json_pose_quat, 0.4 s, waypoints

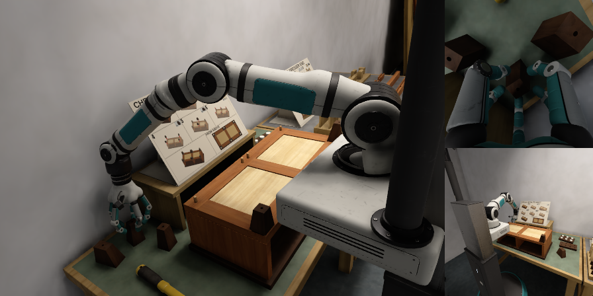R 672 290 801, -11 12 -99, 99 -5 -12, 57, tips 0 -36 146, 35 -11 146, 21 29 146, -21 29 147, -34 -11 147. Base. Camera -135 651 1457, 62 -63 -46, -75 -66 -11
{"arm": {"position": [0.672, 0.290, 0.801], "rotation": [0.082, -0.726, -0.682, 0.001], "gripper": 0.057, "thumb": [0.000, -0.036, 0.146], "index": [0.035, -0.011, 0.146], "middle": [0.021, 0.029, 0.146], "ring": [-0.021, 0.029, 0.147], "little": [-0.034, -0.011, 0.147]}, "base": [0.000, 0.000, 0.000]}

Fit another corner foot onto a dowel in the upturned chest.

{"arm": {"position": [0.672, 0.290, 0.787], "rotation": [0.082, -0.727, -0.682, 0.000], "gripper": 0.045, "thumb": [0.000, -0.030, 0.146], "index": [0.030, -0.009, 0.147], "middle": [0.018, 0.024, 0.146], "ring": [-0.018, 0.024, 0.147], "little": [-0.027, -0.009, 0.147]}}
